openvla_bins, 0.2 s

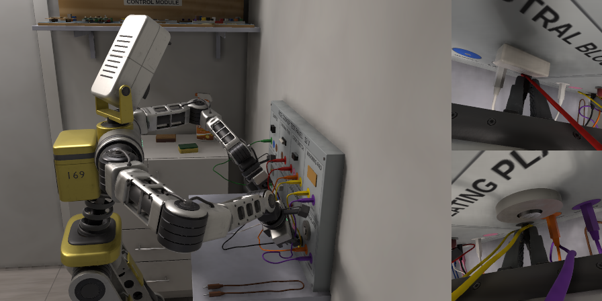R 193 249 1123, 52 58 63, 10 69 -71, 11. L 170 179 1327, 59 81 -3, 9 -11 -99, 11. Base. Camera 685, 1 -95 -32

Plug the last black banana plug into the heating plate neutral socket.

128 128 128 128 128 128 49 128 128 128 128 128 128 49 128 128 128
